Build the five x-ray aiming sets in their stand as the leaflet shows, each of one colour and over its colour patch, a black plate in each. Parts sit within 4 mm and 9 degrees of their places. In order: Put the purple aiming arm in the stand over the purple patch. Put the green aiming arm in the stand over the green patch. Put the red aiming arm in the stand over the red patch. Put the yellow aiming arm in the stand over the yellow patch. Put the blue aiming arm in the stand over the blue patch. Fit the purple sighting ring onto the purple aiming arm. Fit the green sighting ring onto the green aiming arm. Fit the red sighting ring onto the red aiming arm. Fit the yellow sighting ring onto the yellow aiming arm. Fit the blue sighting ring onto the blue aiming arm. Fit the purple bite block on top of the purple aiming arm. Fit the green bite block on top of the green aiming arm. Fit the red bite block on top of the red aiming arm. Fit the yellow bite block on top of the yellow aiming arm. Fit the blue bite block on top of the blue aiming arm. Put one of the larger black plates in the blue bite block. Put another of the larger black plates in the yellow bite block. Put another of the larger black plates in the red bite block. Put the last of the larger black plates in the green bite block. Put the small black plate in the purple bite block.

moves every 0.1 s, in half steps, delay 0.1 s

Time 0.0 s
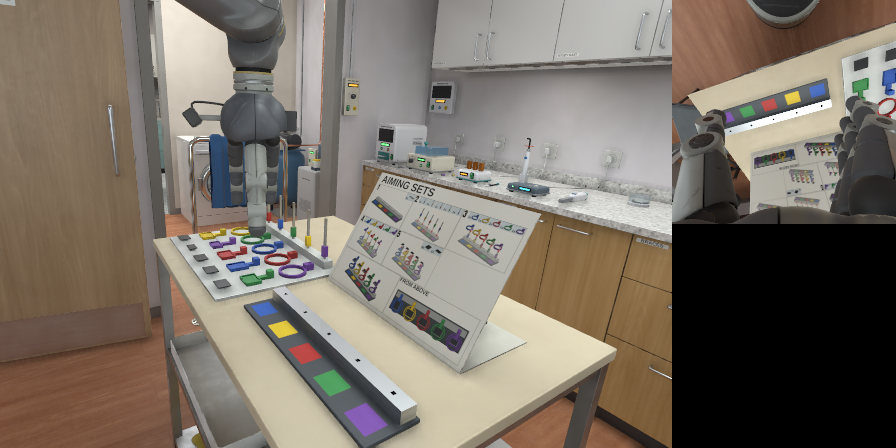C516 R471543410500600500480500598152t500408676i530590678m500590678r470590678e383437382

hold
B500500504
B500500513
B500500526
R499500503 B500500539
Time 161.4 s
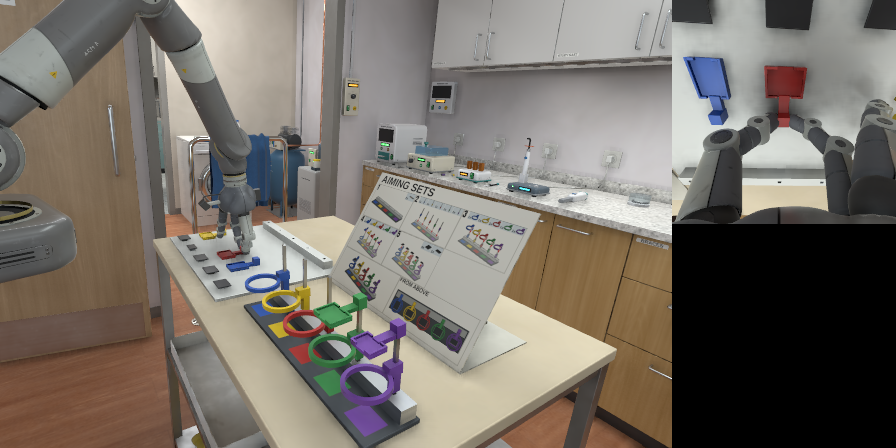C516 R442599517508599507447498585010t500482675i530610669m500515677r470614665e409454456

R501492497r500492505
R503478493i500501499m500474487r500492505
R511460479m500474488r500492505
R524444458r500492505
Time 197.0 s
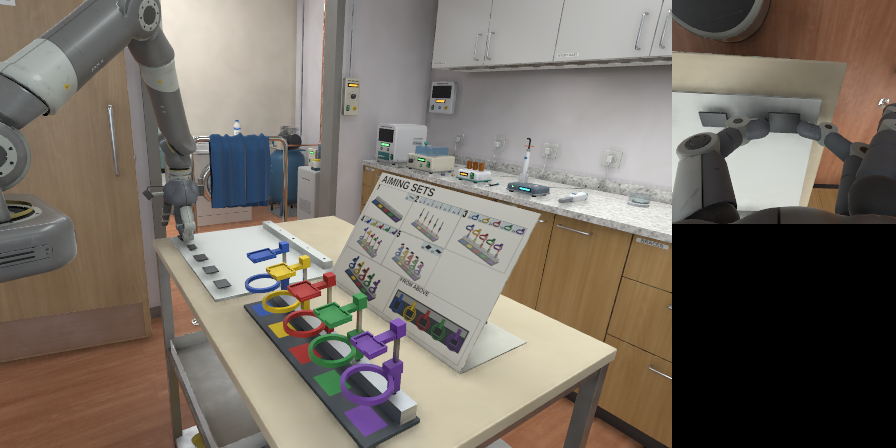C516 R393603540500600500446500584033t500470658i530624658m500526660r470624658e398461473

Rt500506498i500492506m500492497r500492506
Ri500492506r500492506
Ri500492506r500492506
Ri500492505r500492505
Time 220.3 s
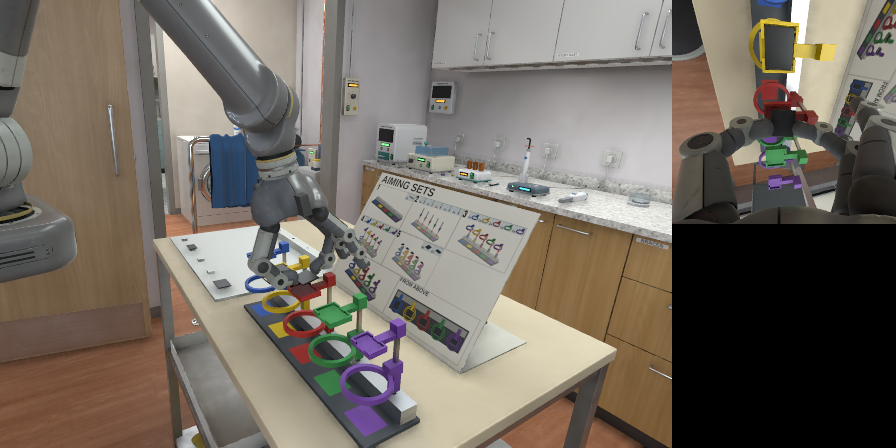C516 R493569402524597507582476552023t500475658i530595676m500521660r470594676e402437403

hold
hold
hold
R496506500498500501500
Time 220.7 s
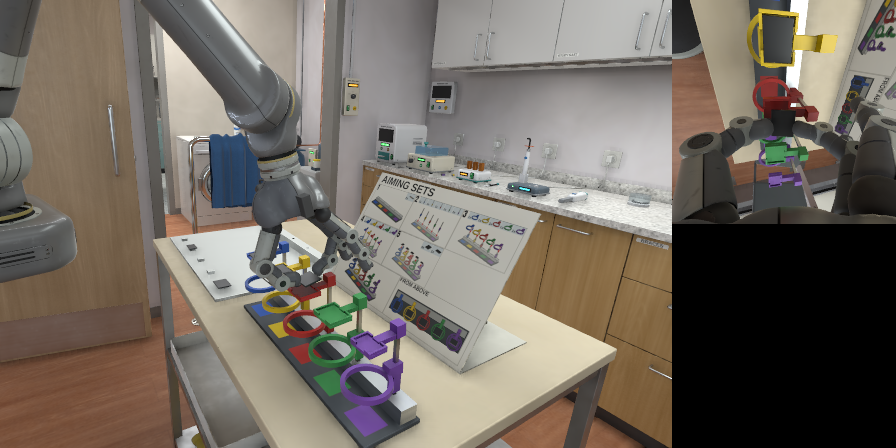C516 R493569401524597507582476552023t500475658i530595676m500521660r470594676e403437402

R493512500
R494514501498500501500
R496512500
R497510502
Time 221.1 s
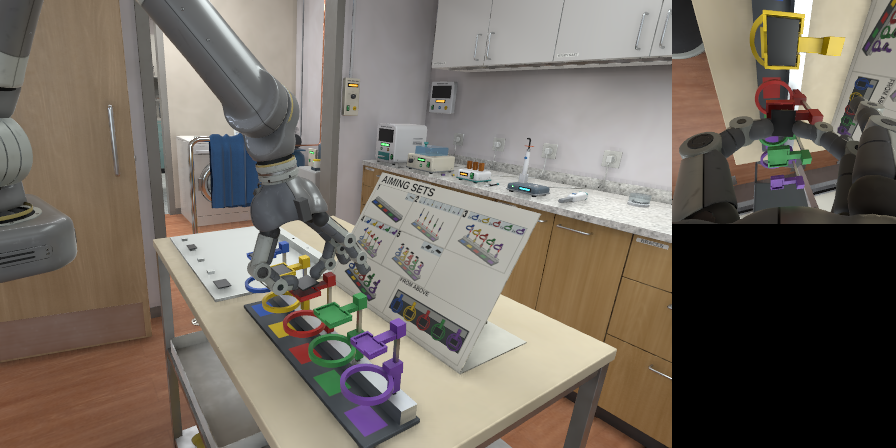C516 R492572401524597506582477552023t500475658i530595676m500521660r470594676e403437403

R498506504504500502500
R499504503509498507500
R499504498512496509500
R498502497510498506500
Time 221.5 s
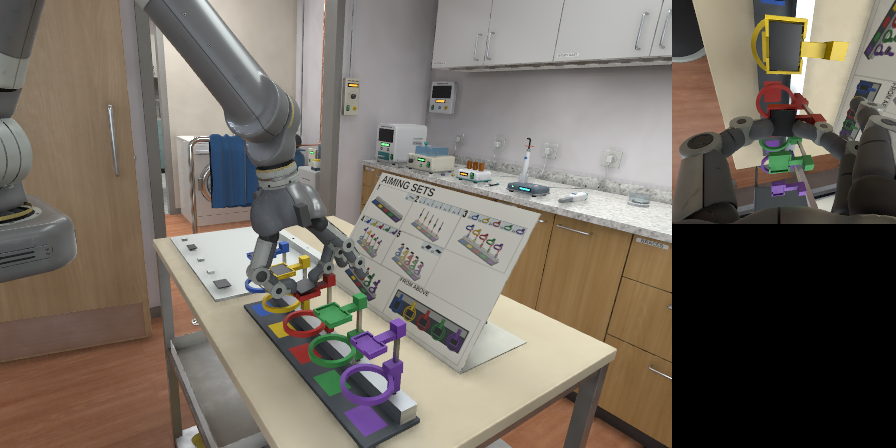C516 R492573402522597508582477552023t500475658i530595676m500521660r470594676e405438401

R498500497t500504498m500494497
Rt500501499m500498499
Rt500499500m500501500
Rt500497500m500502500
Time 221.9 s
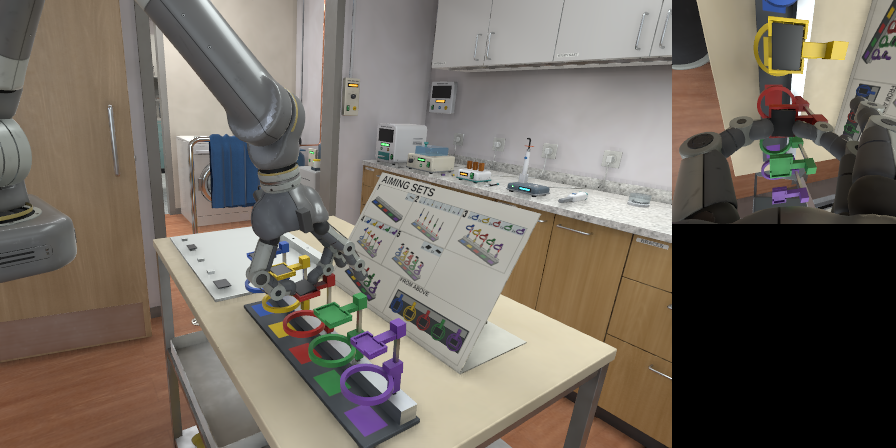C516 R491573402519597513582477552023t500475658i530595676m500521660r470594676e406439399

Rm500503500
Rt500498500
Ri500512494m500502500r500513494
Ri500517491r500517491
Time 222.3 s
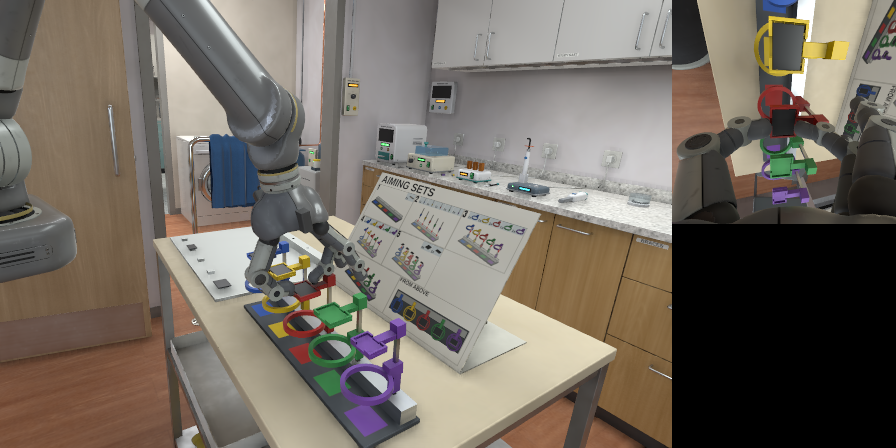C516 R491574402519597513582477552027t500473658i530595676m500523660r470594676e406439399

Rt500501500i500521488m500501500r500520488
Ri500519487r500516489
Ri500513490r500514489
Ri500509493r500510492
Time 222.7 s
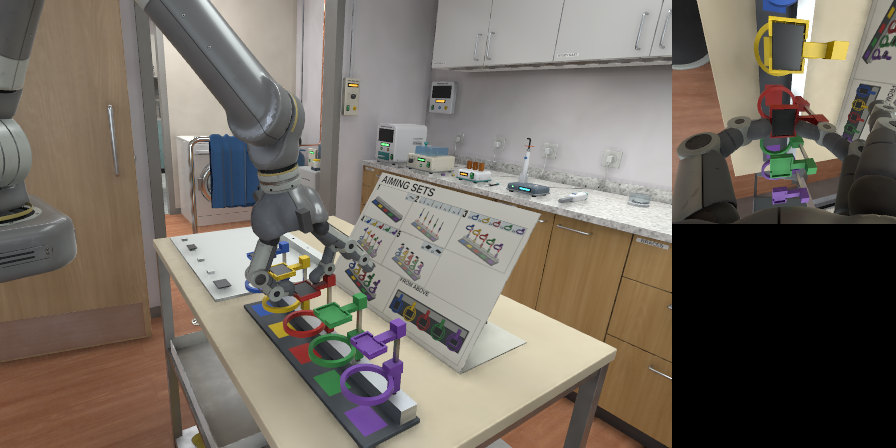C516 R491574402519597513582477552029t500473658i530615665m500525660r470614665e406439399

hold
R500498500
R498486501
R496470505t500498500m500502500
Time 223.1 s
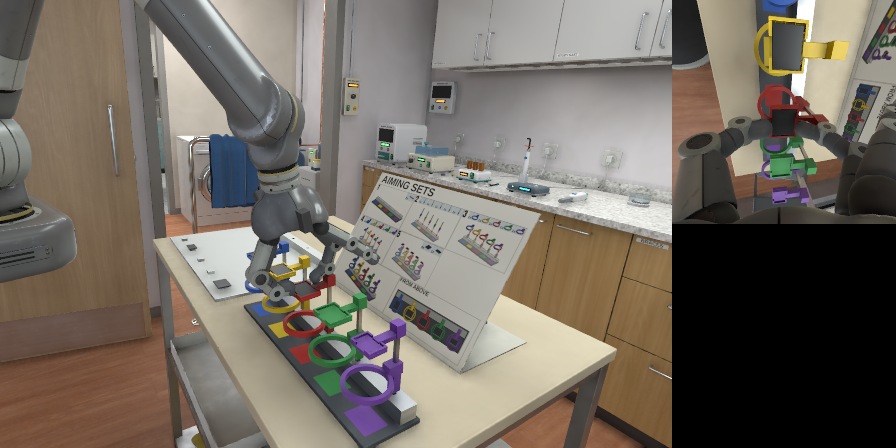C516 R491573402519597513582477552028t500473658i530625657m500525660r470624658e406439399

R483456519
R469452537499500503500
R452466561497500507500
R441484577495498508500
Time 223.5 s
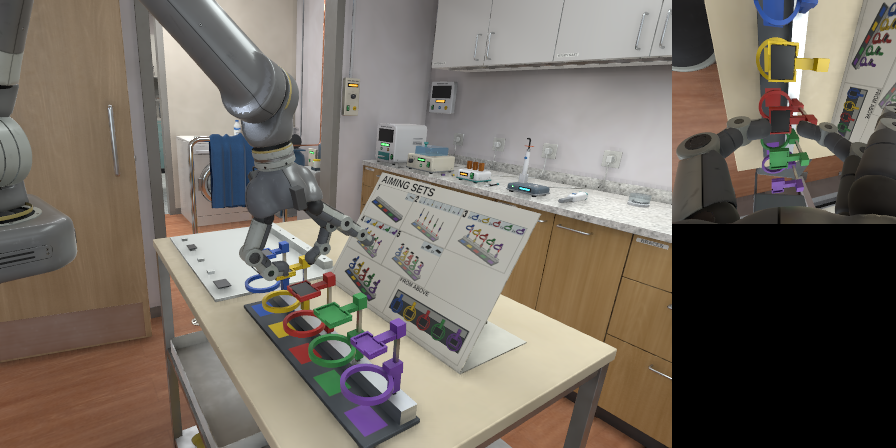C516 R488565406519597513583477552031t500472658i530624657m500526660r470624657e398435402

R435494583495500508500
R433496584494500510500
R433496584494500510500
R435498583494500510500
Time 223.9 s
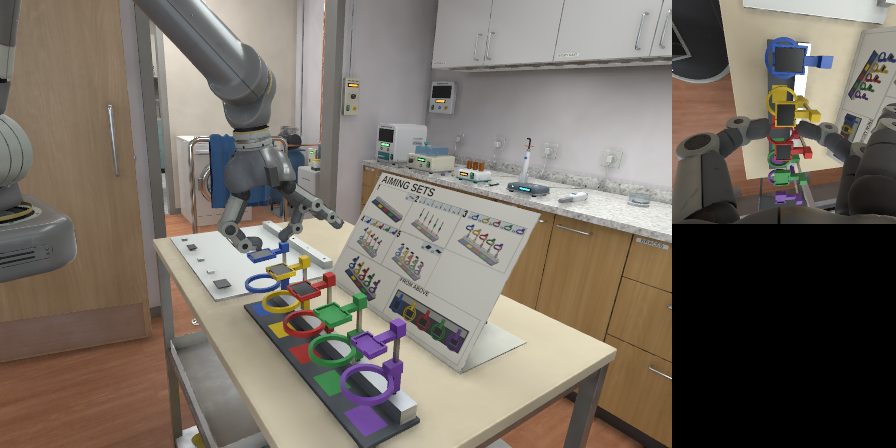C516 R474562423513599509583484553032t500471658i530624657m500527660r470624657e389431409

R435502583493500511500
R435512583493500511500
R442536574496498509500
R450560565497498507500
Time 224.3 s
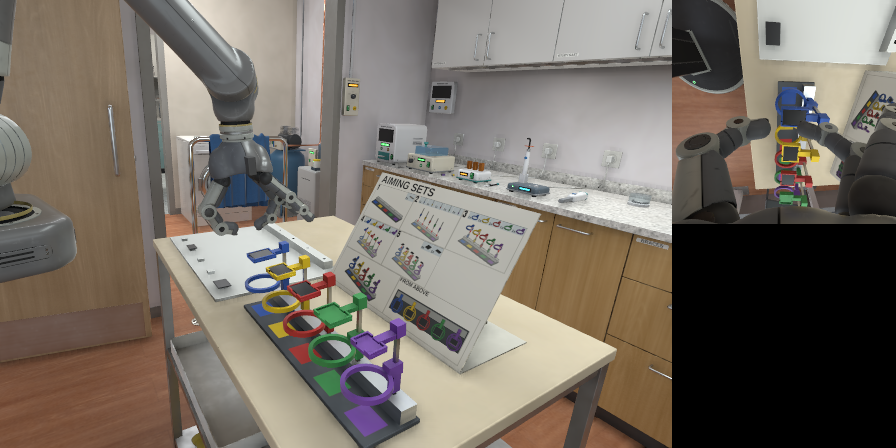C516 R459563442506600503585493553032t500471658i530624657m500527660r470624657e384430414

R457576556497500507500
R461582551499500505500
R464580545499500503500
R465572539499500503500
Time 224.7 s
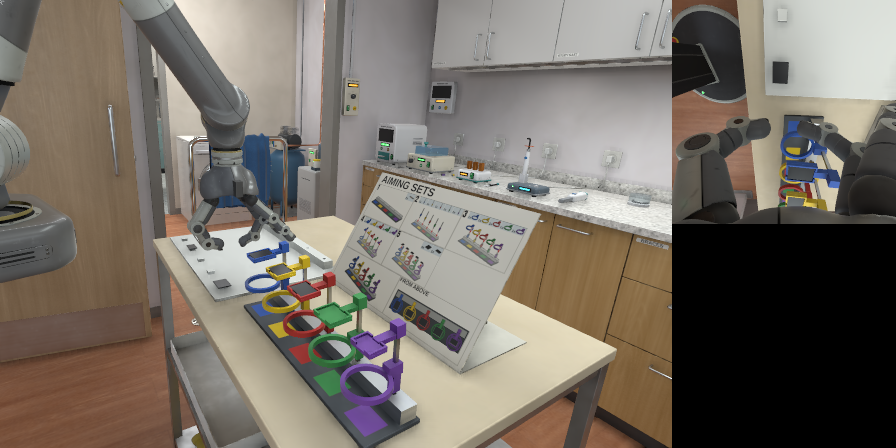C516 R449579455501600500585499553032t500471658i530624657m500527660r470624657e394434420

R473558532
R482542525e528518520
R488524514e518512510
R492514507
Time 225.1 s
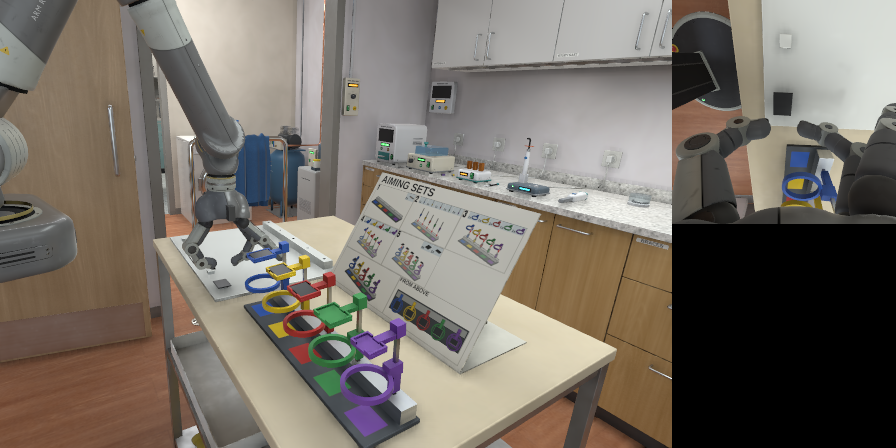C516 R443592462499600499585501553032t500471658i530624657m500527660r470624657e403439428

hold
hold
hold
hold
